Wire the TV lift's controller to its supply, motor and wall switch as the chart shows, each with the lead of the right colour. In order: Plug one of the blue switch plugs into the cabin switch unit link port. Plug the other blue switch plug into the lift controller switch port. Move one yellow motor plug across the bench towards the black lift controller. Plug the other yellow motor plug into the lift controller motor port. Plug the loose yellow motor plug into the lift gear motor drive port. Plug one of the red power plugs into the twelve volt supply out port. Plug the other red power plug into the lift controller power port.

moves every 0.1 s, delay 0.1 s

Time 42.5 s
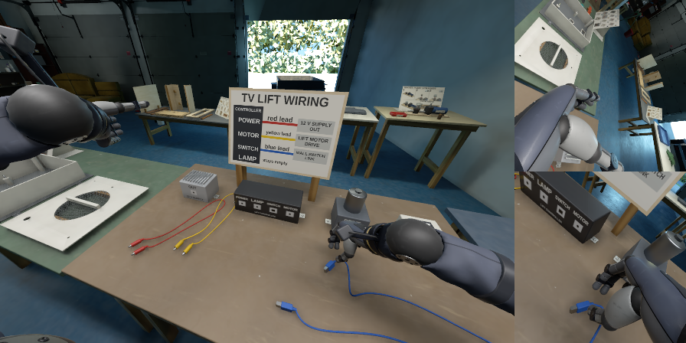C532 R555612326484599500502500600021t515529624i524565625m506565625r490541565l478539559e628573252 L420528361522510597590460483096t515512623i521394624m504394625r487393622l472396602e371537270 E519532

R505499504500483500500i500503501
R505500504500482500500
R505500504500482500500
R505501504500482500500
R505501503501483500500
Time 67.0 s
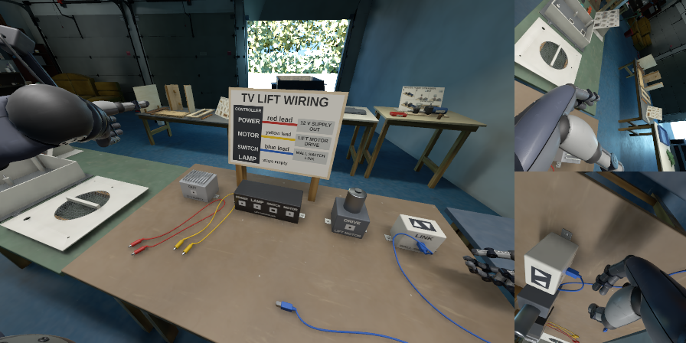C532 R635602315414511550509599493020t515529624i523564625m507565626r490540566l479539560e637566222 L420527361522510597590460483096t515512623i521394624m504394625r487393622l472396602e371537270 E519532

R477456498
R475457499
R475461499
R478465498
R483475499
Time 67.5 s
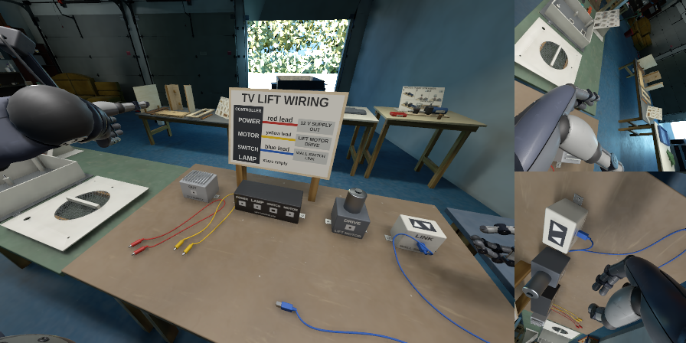C532 R622579314414512549509599493019t515529624i523564625m507564626r490540566l479539560e637560215 L420528361522510597590460484096t515512623i521394624m504394625r487393622l472396602e371537270 E519532

R489485500
R495493500
hold
hold
hold
B500500496
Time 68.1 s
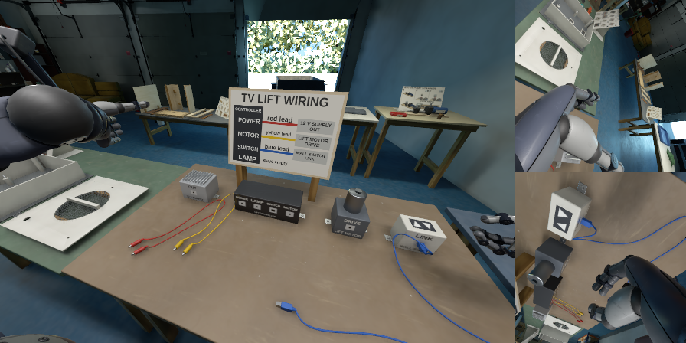C532 R618573313414511549509599493019t515529624i523564625m507564626r490540566l479539560e637559214 L420528361522510597590460484096t515512623i521394624m504394625r487393622l472396602e370537270 E519532

B500500490
B500500482
B500500474
R501500499 L501500500 B500500467
R501500499 L501500500 B500500462
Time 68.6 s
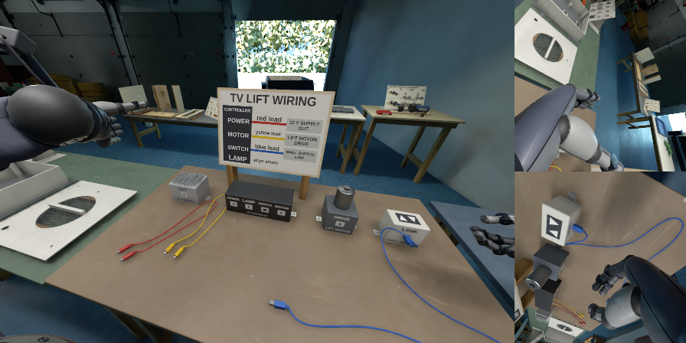C532 R618573313414511549509599493019t515529624i523564625m507564626r490540566l479539560e637559216 L420528361522510597590460483096t515512623i521394624m504394625r487393622l472396602e370537269 E519532

R501500499 L501499500 B500500456
B500500449
L501500500 B500500443
B500500439
B500500434
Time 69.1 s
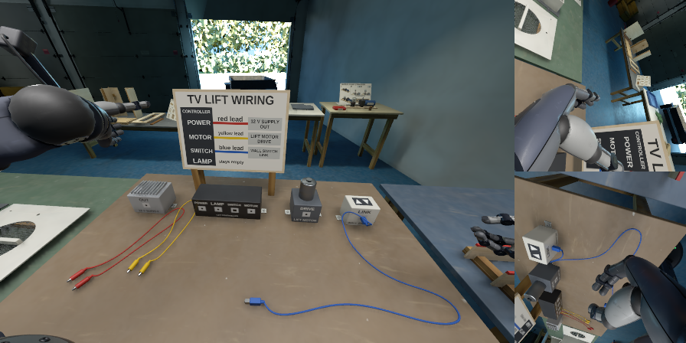C532 R618573313414511549509599493019t515529624i523564625m507564626r490540566l479539560e637559218 L421528361522511597590460484096t515512623i521394624m504394625r487393622l472396602e370536267 E519532

R500500499 B500500430
B500500427
L501499500 B500500424
B500500421
L500500500 B500500419
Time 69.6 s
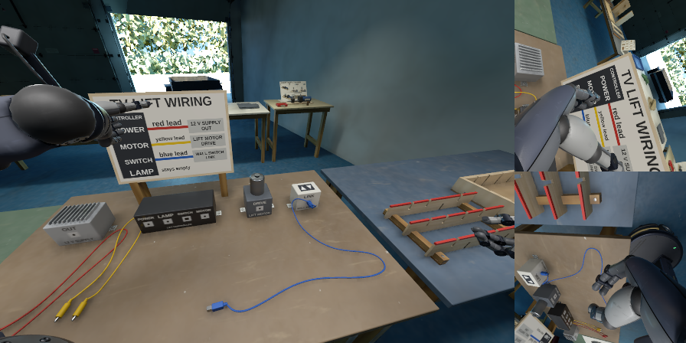C532 R618573313414511549509599493019t515529624i523564625m507564626r490540566l479539560e637559218 L421528362522510597590460484096t515512623i521394624m504394625r487393622l472396602e369536266 E519532

B500500418
B500500418
B500500418
B500500419
B499500421
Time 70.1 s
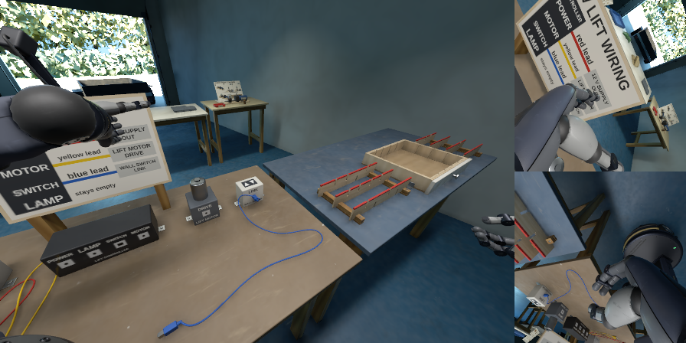C532 R618573313414511549509599493019t515529624i523564625m507564626r490540566l479539560e637559219 L421528362522511597590460484096t515512623i521394624m504394625r487393622l472396602e369536266 E519532

B499500423
R500499499 B500500425
B500500429
B500500433
B500500438
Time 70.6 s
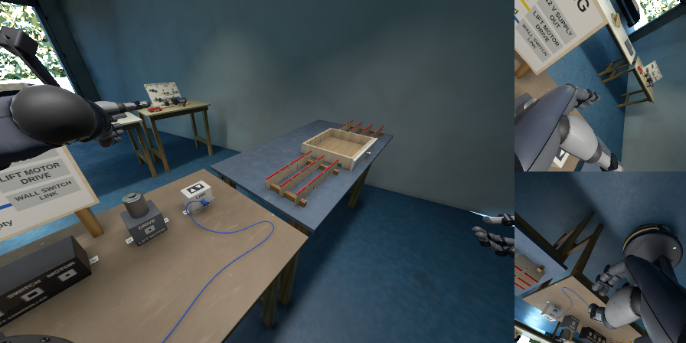C532 R618573313414511549509599493019t515529624i523564625m507564626r490540566l479539560e637559218 L421528362522511597590460484096t515512623i521394624m504394625r487393622l472396602e369536267 E519532

R499500500 B500500443
L499500499 B500500448
B500500454
R499500501 B500500460
B500500467
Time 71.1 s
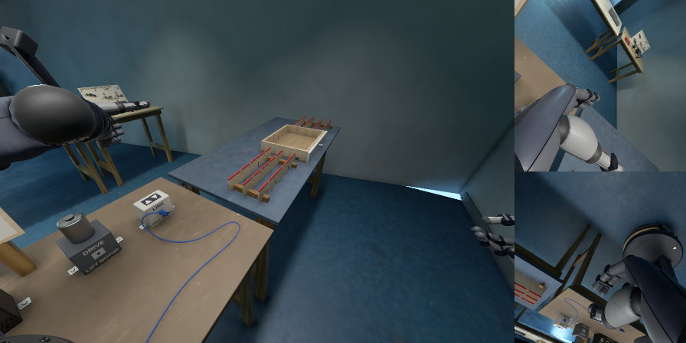C532 R618573313414511549509599493019t515529624i523564625m507564626r490540566l479539560e637559216 L421528362522511597590460484096t515512623i521394624m504394625r487393622l472396602e370536269 E519532

B500500474
L499500499 B500500481
B500500488
R499499501 L498500500 B500500494
B496500499
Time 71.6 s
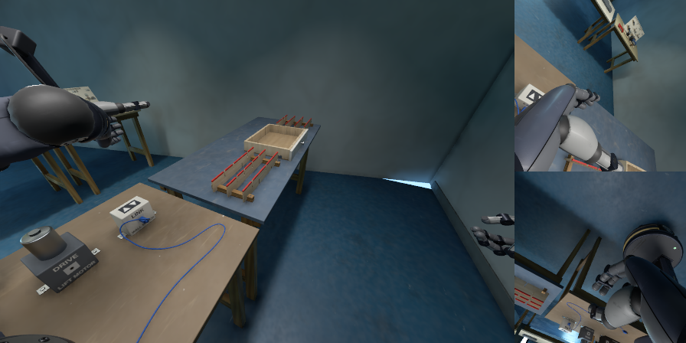C532 R618573313414511549509599493019t515529624i523564625m507564626r490540566l479539560e637559215 L420528361522510597590460483096t515512623i521394624m504394625r487393622l472396602e370537270 E519532

B487500500
B477500500
B468500500
B460500500
B452500500
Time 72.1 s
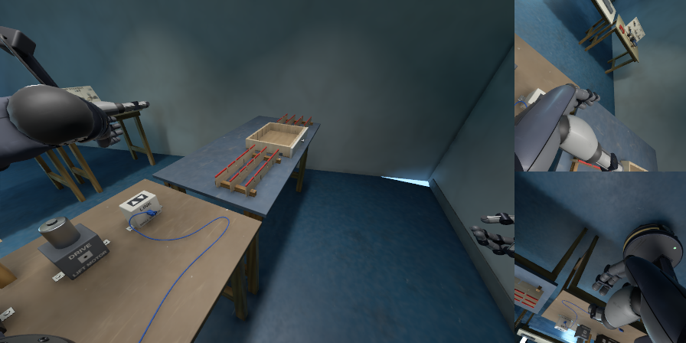C532 R618573313414511549509599493019t515529624i523564625m507564626r490540566l479539560e638559216 L420528361522511597590460484096t515512623i521394624m504394625r487393622l472396602e371537272 E519532

B446500499
B440500499
B436500499
B434500499
B433500499
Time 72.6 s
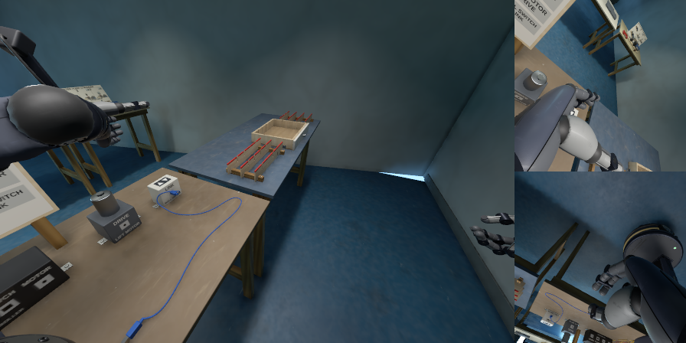C532 R618573313414511549509599493019t515529624i523564625m507564626r490540566l479539560e639559218 L420528361522510597590460484096t515512623i521394624m504394625r487393622l472396602e372537274 E519532

B434500500
B436500500
B439500500
B443500499
B450500499
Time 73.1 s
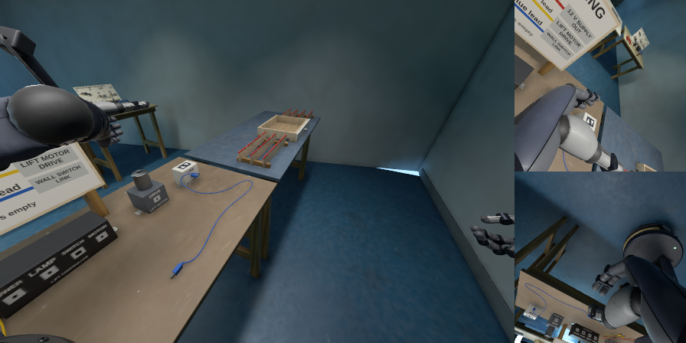C532 R618573313414511549509599493019t515529624i523564625m507564626r490540566l479539560e639559218 L420528361522510597590460483096t515512623i521394624m504394625r487393622l472396602e372537274 E519532

B457500500
B465500500
B474500500
B484500500
B493500500
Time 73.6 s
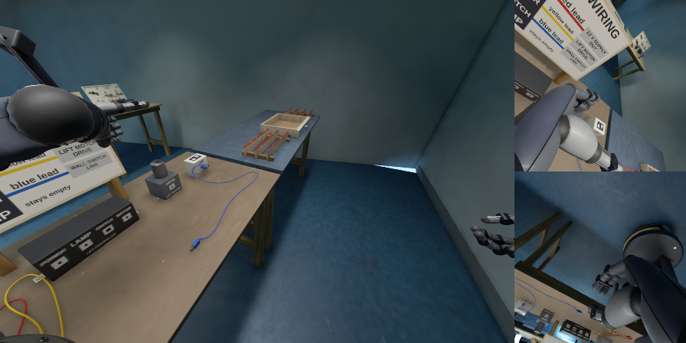C532 R618573314414511549509599493019t515529624i523564625m507564626r490540566l479539560e638559216 L420528361522510597590460483096t515512623i521394624m504394625r487393622l472396602e371537272 E519532

B499500503
B500500510
B500500518
B500500525
R498499500 L498499498 B500500531
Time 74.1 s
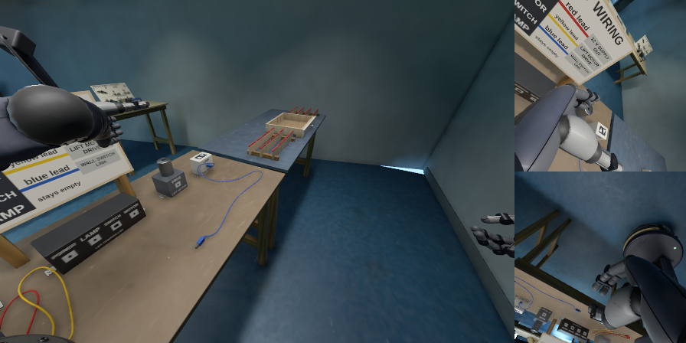C532 R618573313414511549509599493019t515529624i523564625m507564626r490540566l479539560e637559213 L420528361522510597590460484096t515512623i521394624m504394625r487393622l472396602e371537272 E518532

B500500537
B500500543
B500500550
R499500500 L499500499 B500500555
B500500560
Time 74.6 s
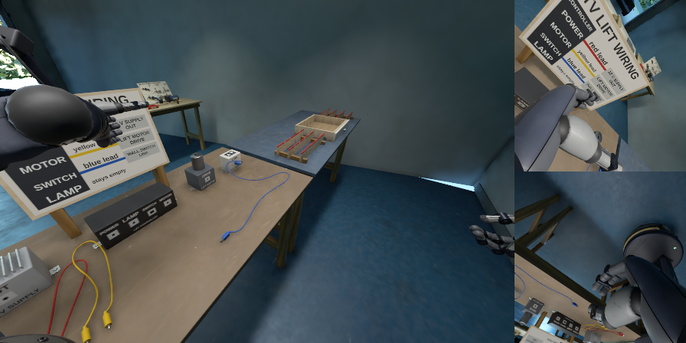C532 R618573314414511549509599493019t515529624i523564625m507564626r490540566l479539560e637559212 L420528361522511597590460484096t515512623i521394624m504394625r487393622l472396602e371537273 E518532

L499500500 B500500565
B500500569
B500500572
L499500499 B500500576
R499499500 B500500578
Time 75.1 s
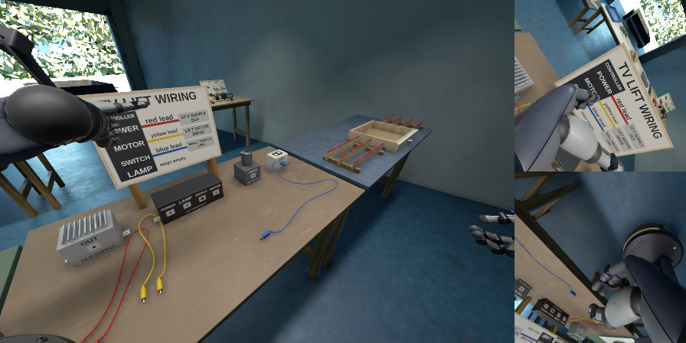C532 R618573314414511549509599493019t515529624i523564625m507564626r490540566l479539560e637559211 L420528361522510597590460483096t515512623i521394624m504394625r487393622l472396602e372538274 E519532

B500500580
B500500581
R500500500 B500500583
B500500583
B500500582
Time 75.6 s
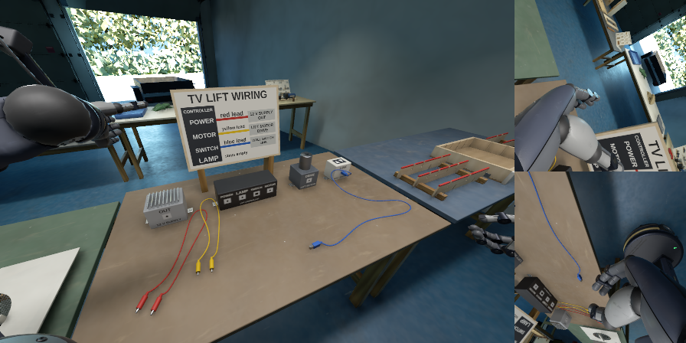C532 R618573314414511549509599493019t515529624i523564625m507564626r490540566l479539560e637559210 L420528361522510597590460483096t515512623i521394624m504394625r487393622l472396602e372538274 E519532

B500500580
B500500579
B500499576
B500499573
B500499569
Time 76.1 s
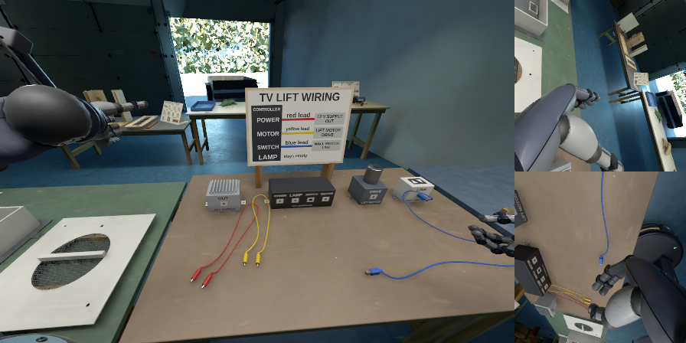C532 R618573314414511549509599493019t515529624i523564625m507564626r490540566l479539560e637559211 L420528361522510597590460483096t515512623i521394624m504394625r487393622l472396602e372538274 E519532

B500499566
B500499561
R501500499 B501499556
L501500500 B501499550
B500499544
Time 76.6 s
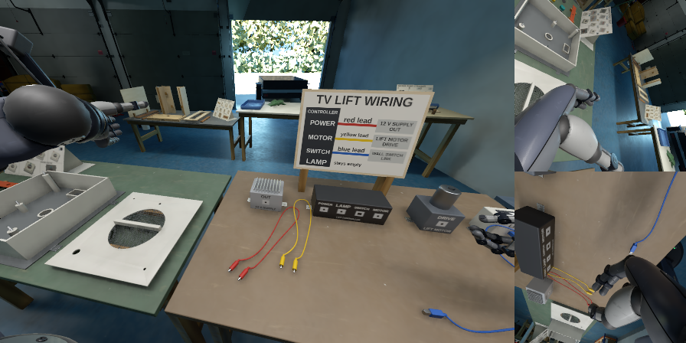C532 R618573314414511549509599493019t515529624i523564625m507564626r490540566l479539560e637559212 L420528361522510597590460483096t515512623i521394624m504394625r487393622l472396602e371538273 E519532

B500499538
B500499531
R500500499 B500499524
R501500499 L501500501 B500499517
B500499511
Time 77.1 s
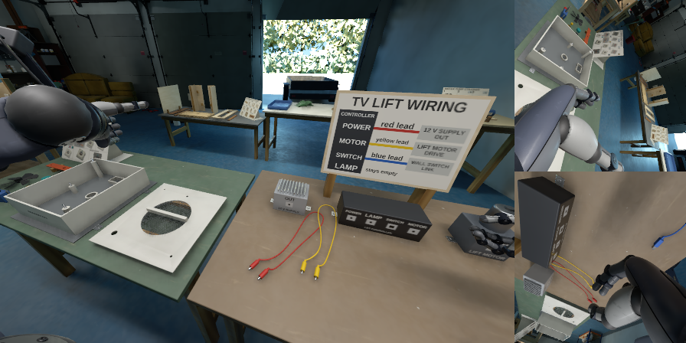C532 R618573314414511549509599493019t515529624i523564625m507564626r490540566l479539560e638559214 L420528361522510597590460483096t515512623i521394624m504394625r487393622l472396602e371538271 E519532

R501500499 L501499500
hold
hold
hold
B500500500
E490504
